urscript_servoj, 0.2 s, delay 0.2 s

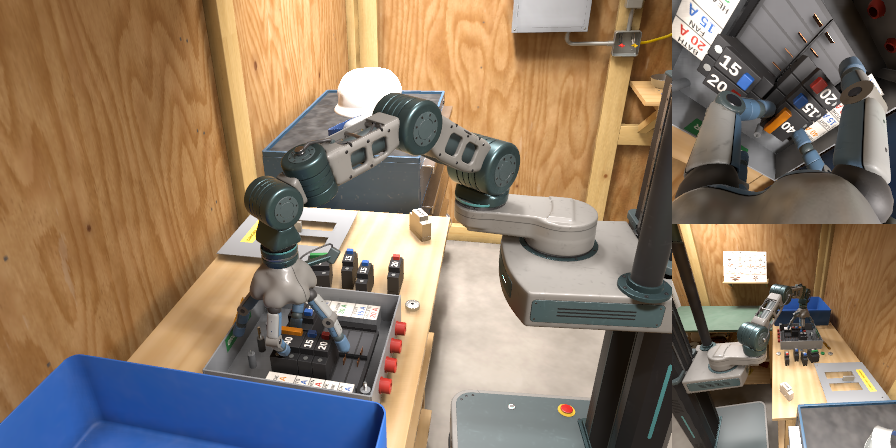R joints 11 -59 50 58 0 72 -36, 566 341 82, 1 1 -100, 12 99 1, 37, tips 0 -28 155, 97 0 156, 0 28 155, -97 0 156. Torso joints 564. Base. Camera 330 1069 704, 17 -87 -47, -99 -16 -6
servoj([0.1954, -1.0221, 0.8731, 1.0153, -0.0015, 1.2483, -0.6267])
rq_move(196)
set_thumb([0.000, -0.028, 0.155])
set_index([0.097, 0.000, 0.156])
set_middle([0.000, 0.028, 0.155])
set_ring([-0.097, 0.000, 0.156])
set_torso([0.564])
set_base([0.000, 0.000, 0.0000])

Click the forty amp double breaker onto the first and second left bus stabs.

servoj([0.1801, -1.0051, 0.8582, 1.0120, -0.0034, 1.2801, -0.6278])
rq_move(220)
set_thumb([0.000, -0.011, 0.148])
set_middle([0.000, 0.000, 0.142])
set_base([0.000, 0.000, -0.0001])
